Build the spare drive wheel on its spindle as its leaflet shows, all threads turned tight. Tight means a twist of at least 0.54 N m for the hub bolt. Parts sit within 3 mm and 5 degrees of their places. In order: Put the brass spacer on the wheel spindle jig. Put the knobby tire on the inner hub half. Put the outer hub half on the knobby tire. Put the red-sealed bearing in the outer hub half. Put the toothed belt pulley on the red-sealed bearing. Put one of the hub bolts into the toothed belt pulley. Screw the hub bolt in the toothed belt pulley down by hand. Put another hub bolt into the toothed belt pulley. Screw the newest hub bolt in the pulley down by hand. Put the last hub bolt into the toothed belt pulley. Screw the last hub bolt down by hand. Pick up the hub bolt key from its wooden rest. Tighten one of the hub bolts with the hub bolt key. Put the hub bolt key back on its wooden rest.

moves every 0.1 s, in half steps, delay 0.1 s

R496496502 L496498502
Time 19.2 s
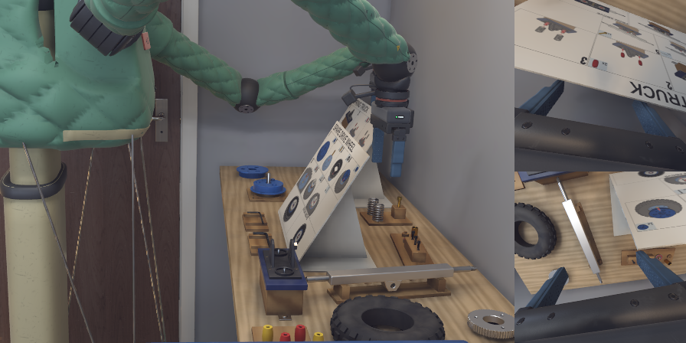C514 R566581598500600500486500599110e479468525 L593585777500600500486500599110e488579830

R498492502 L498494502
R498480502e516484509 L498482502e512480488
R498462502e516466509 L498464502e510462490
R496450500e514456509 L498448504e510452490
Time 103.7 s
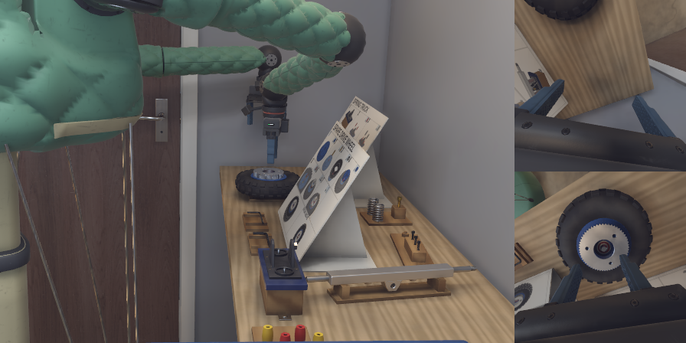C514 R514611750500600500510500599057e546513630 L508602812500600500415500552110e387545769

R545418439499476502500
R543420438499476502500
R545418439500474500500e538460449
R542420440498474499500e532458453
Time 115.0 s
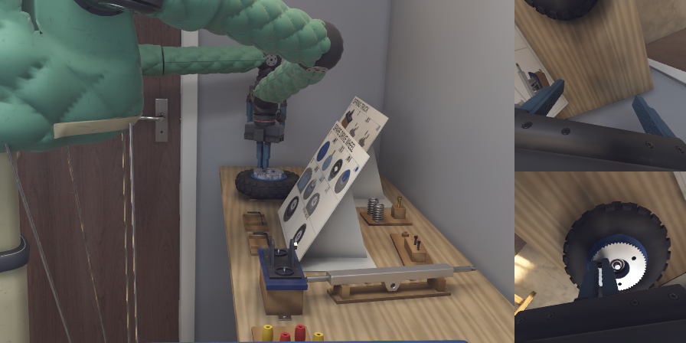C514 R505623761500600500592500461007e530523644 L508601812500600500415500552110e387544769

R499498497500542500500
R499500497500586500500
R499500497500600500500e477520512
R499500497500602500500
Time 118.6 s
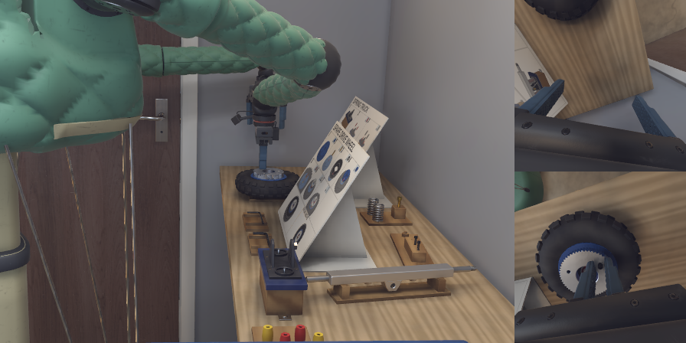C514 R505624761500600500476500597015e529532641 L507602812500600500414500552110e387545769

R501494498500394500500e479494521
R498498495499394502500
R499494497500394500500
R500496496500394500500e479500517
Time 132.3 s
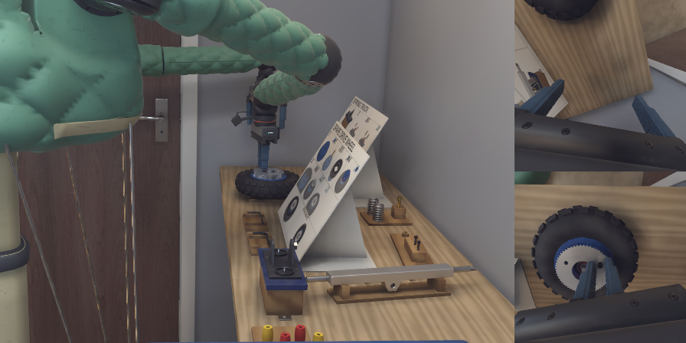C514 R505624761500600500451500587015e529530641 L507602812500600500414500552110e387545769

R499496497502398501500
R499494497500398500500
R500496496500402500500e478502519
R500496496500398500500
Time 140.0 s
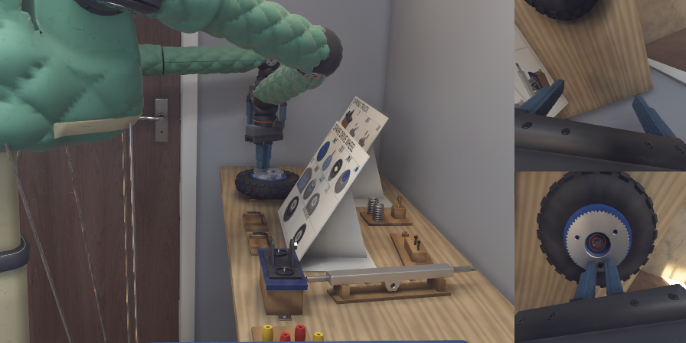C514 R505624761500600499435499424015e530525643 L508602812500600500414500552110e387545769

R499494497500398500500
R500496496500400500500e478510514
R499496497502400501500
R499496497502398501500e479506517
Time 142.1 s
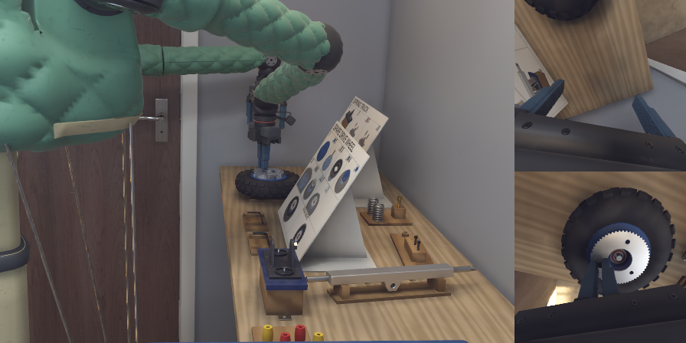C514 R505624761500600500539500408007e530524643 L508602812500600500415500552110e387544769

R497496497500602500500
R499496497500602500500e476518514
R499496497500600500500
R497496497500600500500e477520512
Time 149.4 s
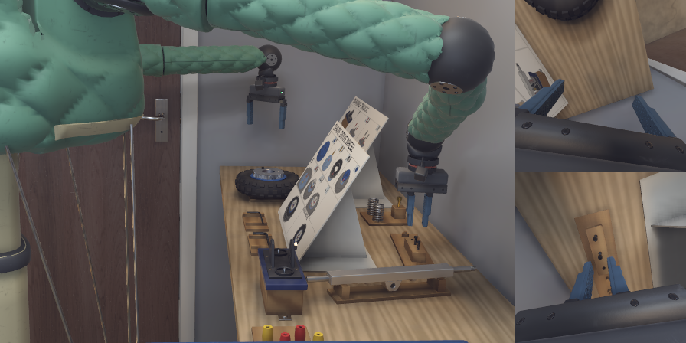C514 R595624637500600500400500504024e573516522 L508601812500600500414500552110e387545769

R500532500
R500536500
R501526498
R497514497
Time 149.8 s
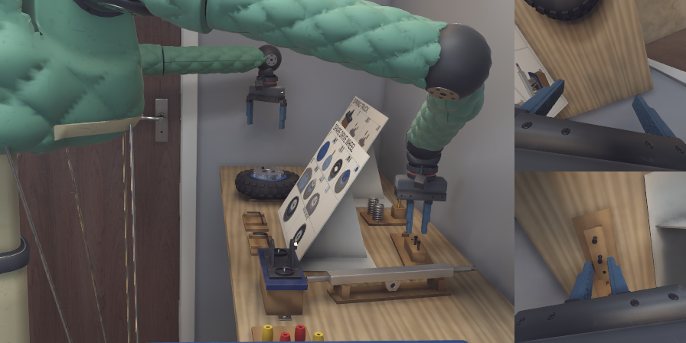C514 R595631637500600500400500504024e572520524 L508602812500600500415500552110e387545769

hold
hold
hold
R499498497500498500476
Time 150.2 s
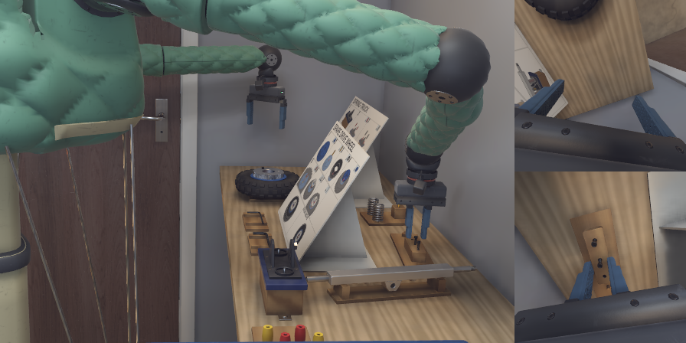C514 R595632637500600500400500504024e572520524 L507601812500600500414500552110e387545769

hold
hold
hold
hold
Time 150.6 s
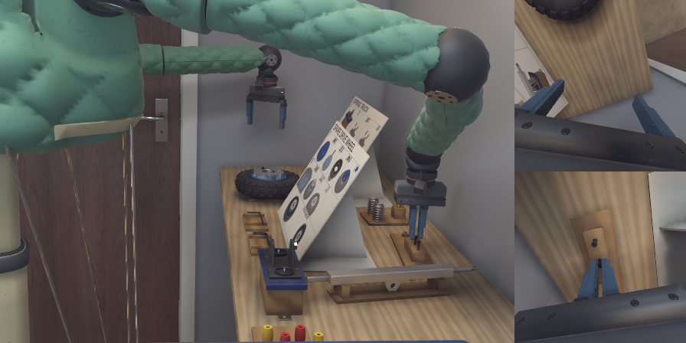C514 R595632637500600500400500503007e572520524 L508602812500600500414500552110e387545769

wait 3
R498472499
R498444499e506478507
R498416499e508462501
R496404498500498500500
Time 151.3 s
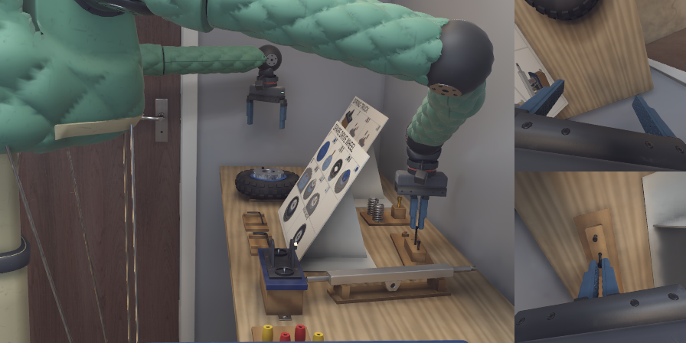C514 R595622638500600500400500503007e573514522 L508602812500600500414500552110e387544769

R494392504500490500500
R488390512499480502500
R482396520499470502500e510460522
R477394527499462502500e511456529
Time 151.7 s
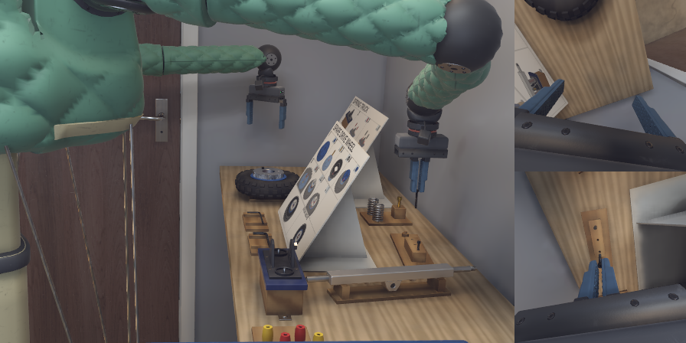C514 R592598640500600500401500488007e574505519 L507601812500600500414500552110e387545769

R473398532500458500500e510460531
R471400535500456500500
R467402540500454500500
R463406545500452500500
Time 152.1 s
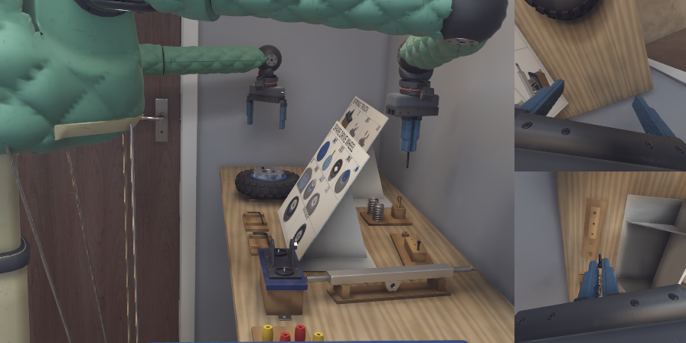C514 R586576649500600500410500456007e575495523 L508602812500600500414500552110e387545769

R456418550500450500500e510470561 Le524502495
R452426559500448500500e510468570
R444438567500448500500
R439448573500448500500
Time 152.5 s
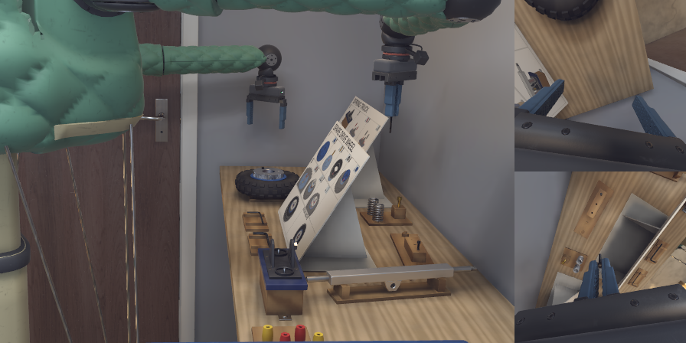C514 R575561662500600500434500425007e577488535 L508602812500600500414500552110e387545769

R435462576500450500500
R434476580500452500500e502498599
R434490580500454500500e497498604
R434498580502456501500e494504602
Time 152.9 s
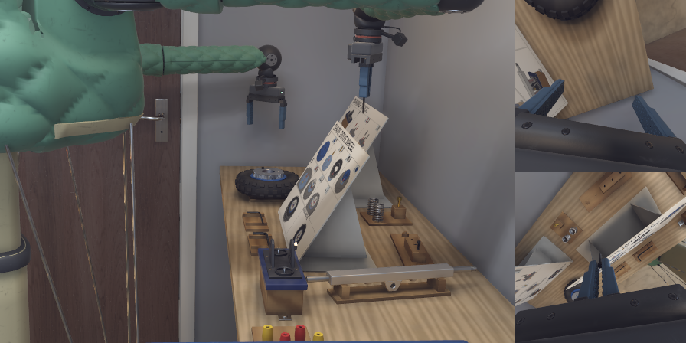C514 R561555680500600499466500406007e577485554 L508602813500600500414500552110e387544769

R434508580502456501500e490518605
R434512580500456500500e486518605 Le527500493
R434524578500454500500e483522606
R435534576502454501500e478532602 Le524510495
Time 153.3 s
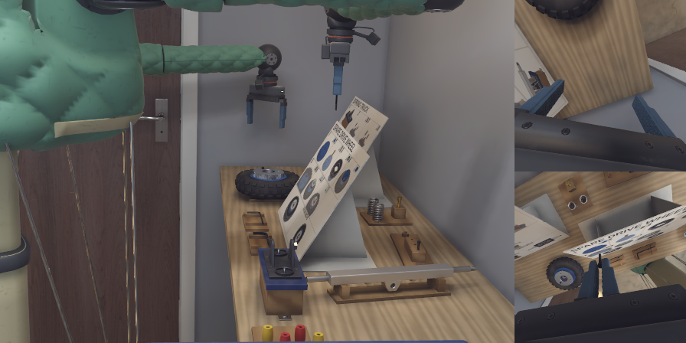C514 R546559698500600499500499400007e575488575 L507602812500600500415500552110e387545769

R438536575502452501500e474534598
R440546572503452499500e469538598 Le527502494
R440554570503454499500e466544595
R445560565500456500500e463546593
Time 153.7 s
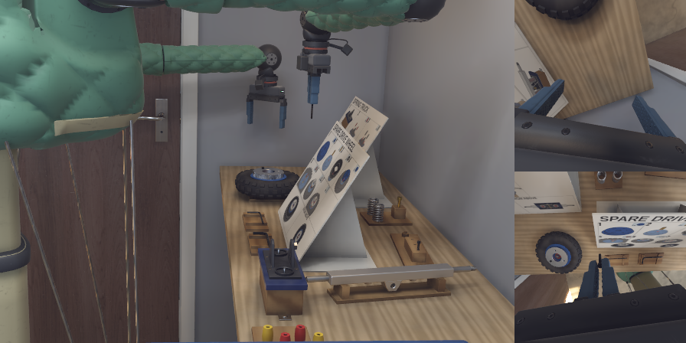C514 R533570715500600500536500407007e569494594 L507602812500600500415500552110e387545769

R448560562500456500500
R447568560503456499500
R450570559503456499500
R450572559502456501500e449554580
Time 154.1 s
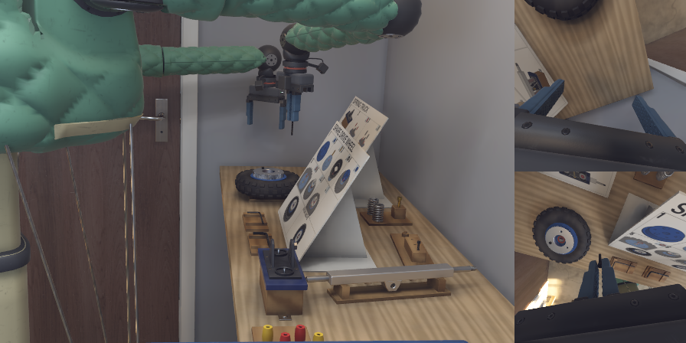C514 R522585729500600499565500424007e561503611 L507602813500600500414500552110e387545769

R450572559502456501500e444552582
R450570559503456499500e440550580
R451574555501458498500e434556578
R457570551501460498500e435552572
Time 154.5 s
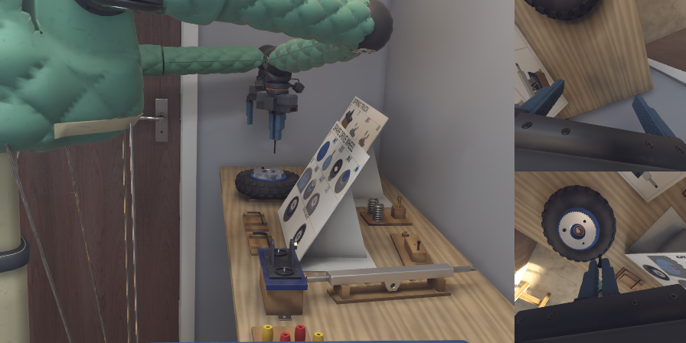C514 R510601743500600499586500449007e549512626 L507602812500600500414500552110e387545769

R470560533502466501500
R485546515502474501500
R494524504
hold
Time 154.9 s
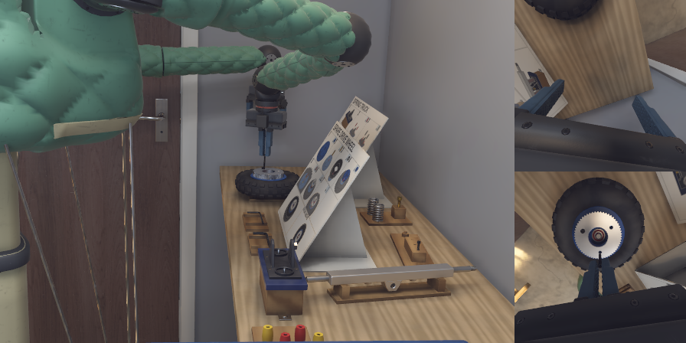C514 R506612748500600500594500467007e543518632 L508602812500600500415500552110e387545769

R500496496
hold
R499498497
R499502497
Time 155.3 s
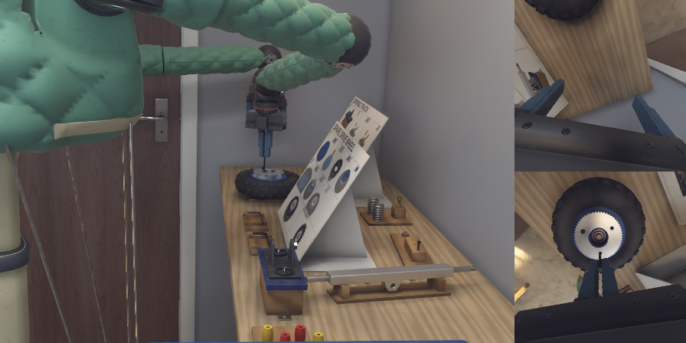C514 R506612748500600500594500467007e543518632 L507602812500600500414500552110e387545769

R500506496
R500506496
R500506496
R500506496
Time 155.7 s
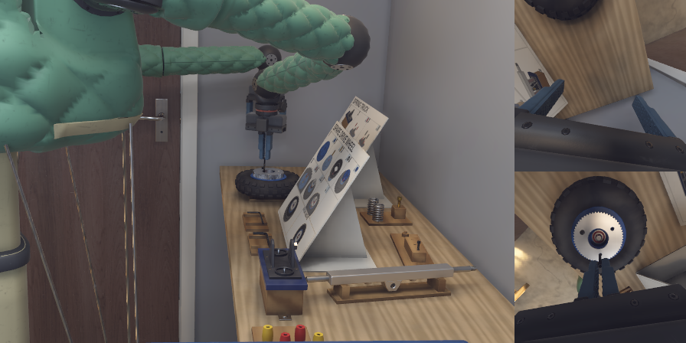C514 R506614748500600500594500467007e543520632 L507602812500600500414500552110e387545769

R500504496
R499500497
hold
hold
hold
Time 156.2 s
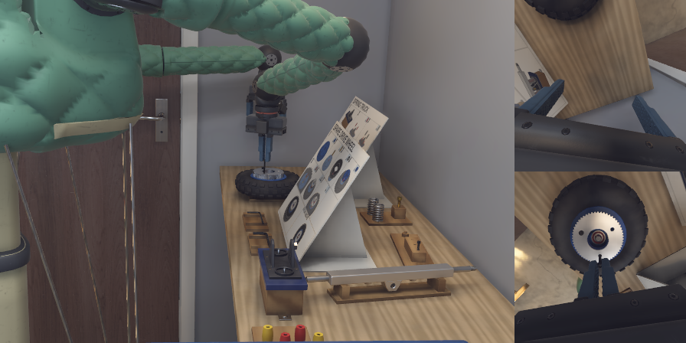C514 R506615748500600500594500466007e543520632 L507602812500600500414500552110e387545769

R499510497
R497524497
R497528497
R499524497
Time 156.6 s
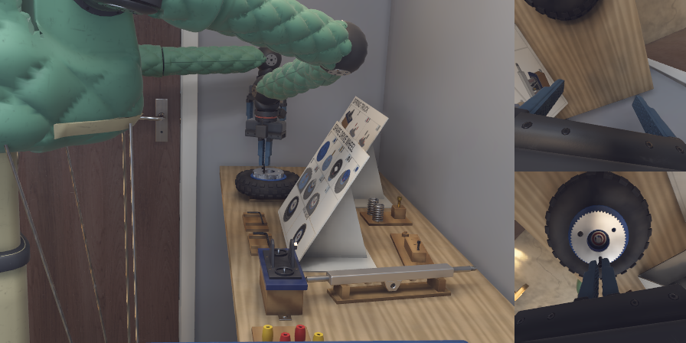C514 R506620748500600500594500466007e541523632 L507602812500600500414500552110e387545769

R500520496e480518515
R500514496
hold
hold
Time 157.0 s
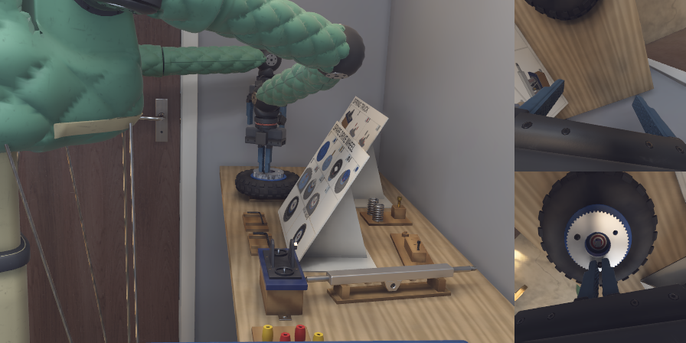C514 R506623748500600500594500466007e540524632 L508602812500600500415500552110e387545769

R499498497500498500500
hold
hold
R499498497500544500500
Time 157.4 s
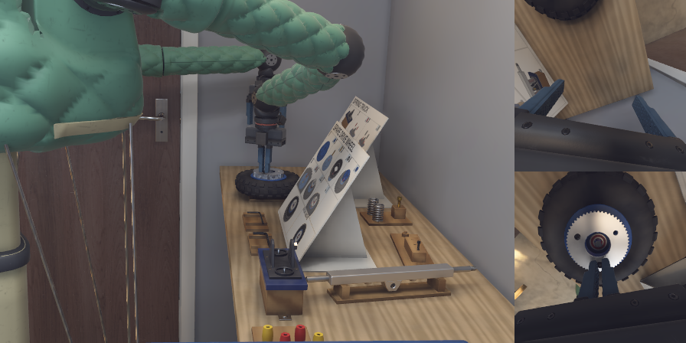C514 R506623748500600500595500467007e540524633 L507602812500600500414500552110e387545769

R499498497500586500500
R499498497500598500500e483522508
R499498497501600498500
R497498497501600498500
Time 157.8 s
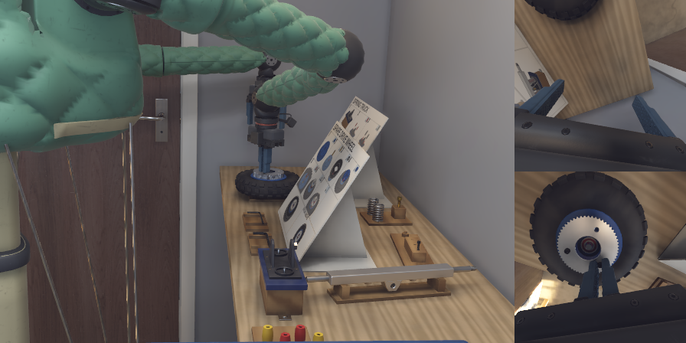C514 R506623748500600500551500414007e540527632 L508602812500600500414500552110e387545769

R497498497500602500500e483524508
R497498497502602501500
R497498497502602501500
R497498497500600500500e481526509
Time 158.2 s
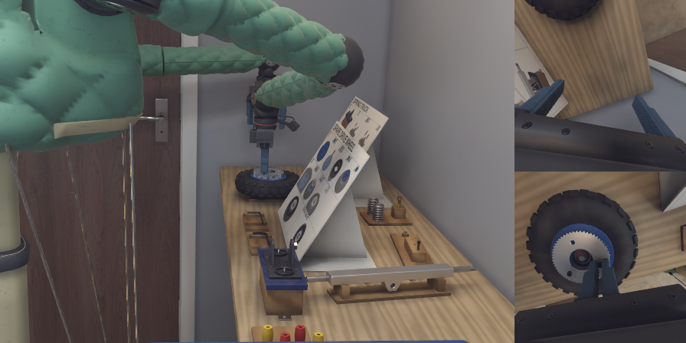C514 R506623748500600500476500403007e540531630 L508602812500600500414500552110e387545769

R497498497499600502500
R497498497499602502500e481526509
R497498497500600500500
R497498497500600500500e481526509
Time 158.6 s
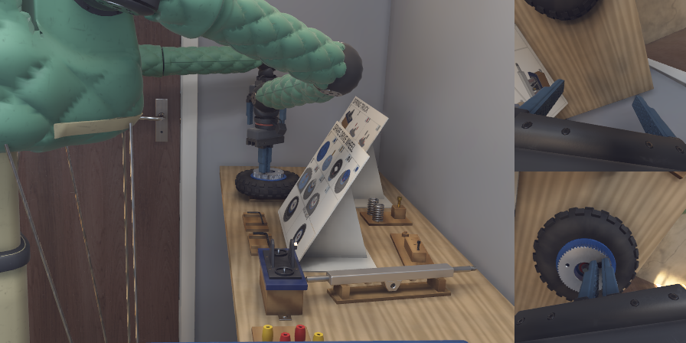C514 R506623748500600500416500446007e539534629 L507602812500600500414500552110e387545769

R497498497502602501500
R497498497502602501500e481526509
R497498497500600500500
R497498497499602502500
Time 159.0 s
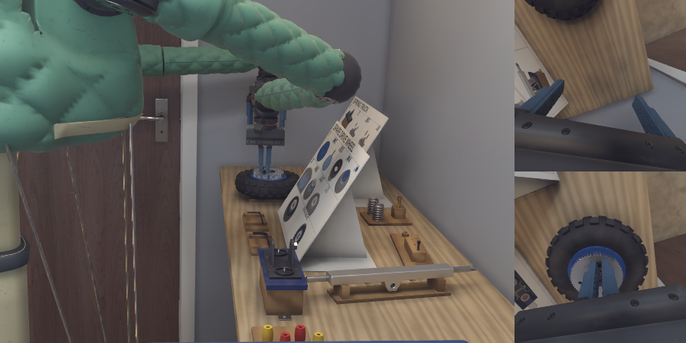C514 R506623748501600500402501520007e538538628 L508602812500600500414500552110e387545769

R497498497501602503500
R497498497502600501500e478528510
R497498497500600500500
R497498497500598500500
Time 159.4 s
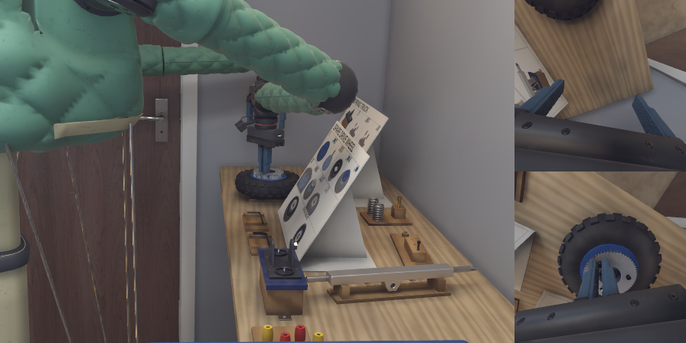C514 R506623748500600500444500583007e537544626 L508602812500600500414500552110e387545769

R497498497502602501500e476530509
R497498497502600501500
R497498497502602501500
R497498497502602501500e472532509
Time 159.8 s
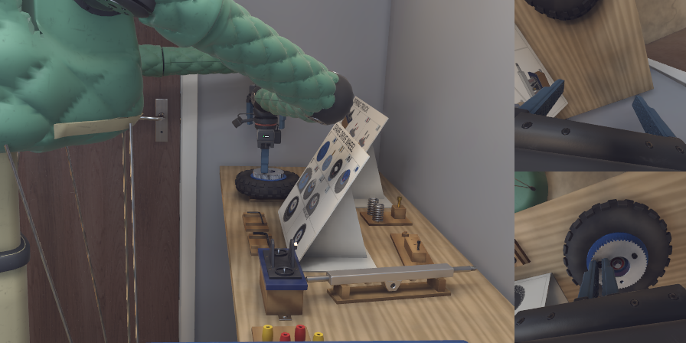C514 R506624748501600500518500598007e534551624 L507602812500600500414500552110e387545769

R496498498499594502510
R496498498499560502508
hold
R499498497
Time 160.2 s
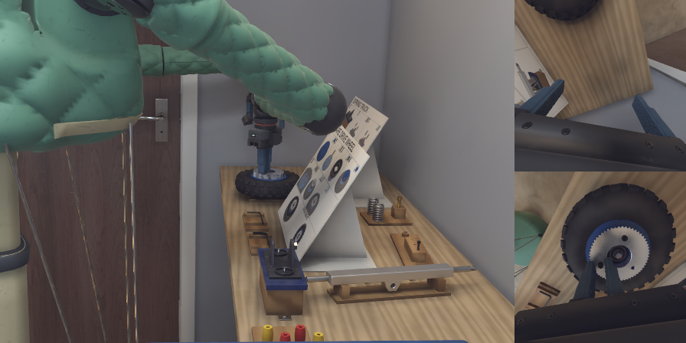C514 R506624748500600499559501581015e532555624 L507602812500600500414500552110e387545769

R499496497502492501500
R499496497502454501500e496484518
R502496496500414500500
R502494496501396498500e503468523
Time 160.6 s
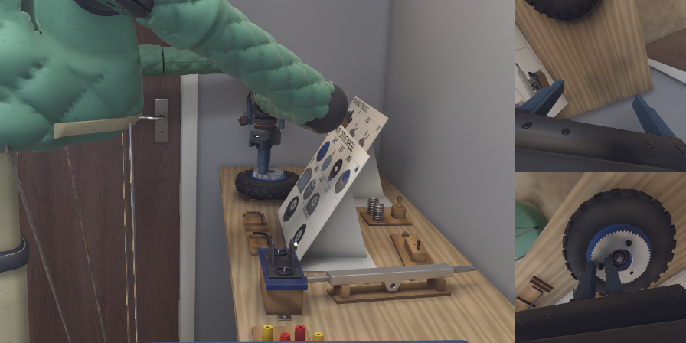C514 R506624748500600500528500596015e533552624 L508602812500600500414500552110e387545769

R499496497500396500500
R501494498500396500500e498472523
R499496497500394500500
R500496496500394500500e498472523
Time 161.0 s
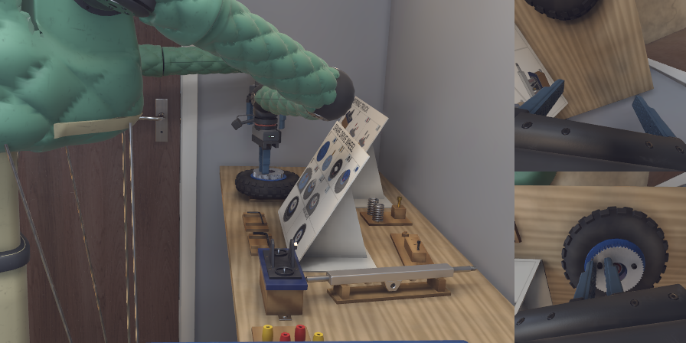C514 R506624748500600500450500587015e536545626 L507602812500600500414500552110e387545769

R498498495499394502500
R501494498500394500500
R499496497500396500500e490484522
R499496497500394500500
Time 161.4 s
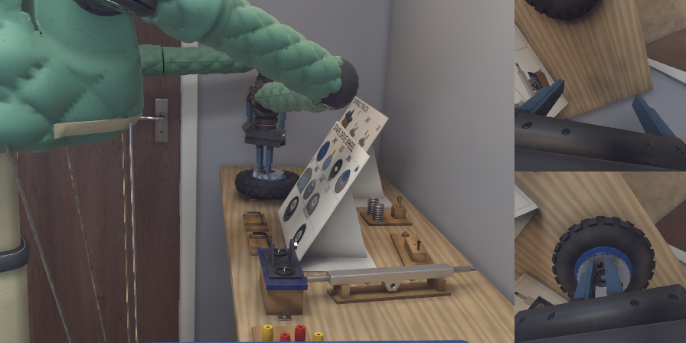C514 R506624748500600500403500524015e538539627 L508602812500600500414500552110e387545769

R499494497500392500500e492480523
R498496495500392500500
R499494497500394500500
R499496497500394500500e488486523
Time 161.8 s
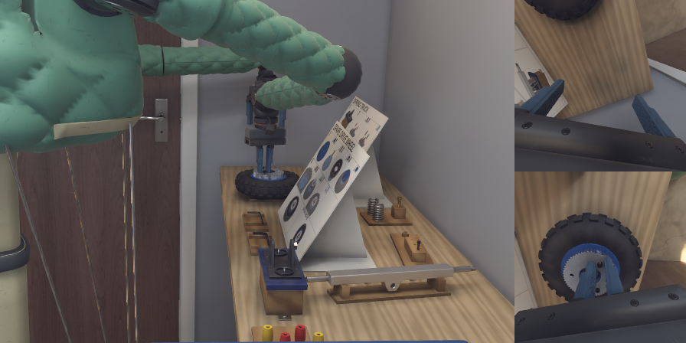C514 R506624748500600500416500446015e539535629 L507602812500600500414500552110e387545769

R499496497500394500500
R499496497500396500500
R500496496500392500500e487490520
R500496496500392500500
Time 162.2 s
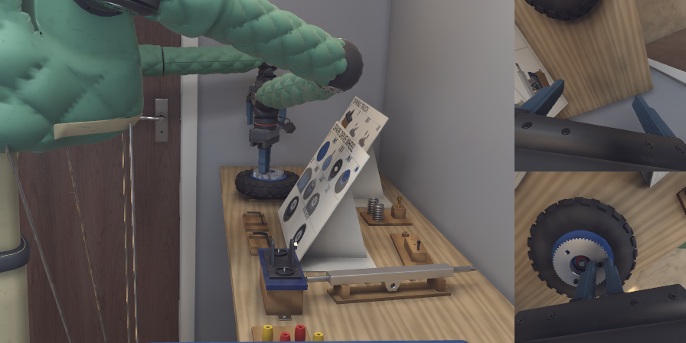C514 R506624748500600500481500402015e540530630 L507602812500600500414500552110e387545769

R499496497500394500500e487490520
R499496497500394500500
R501494498500394500500
R500496496500396500500e486496518
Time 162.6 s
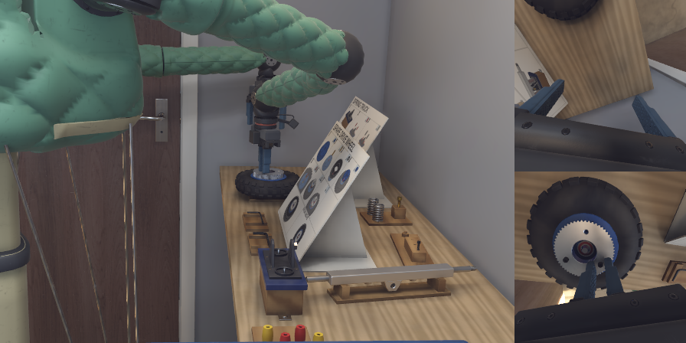C514 R506623748500600500558500419015e540527632 L507602812500600500414500552110e387545769

R500496496500394500500
R499496497502394501500e487494518
R499496497500400500500
R499494497500440500500
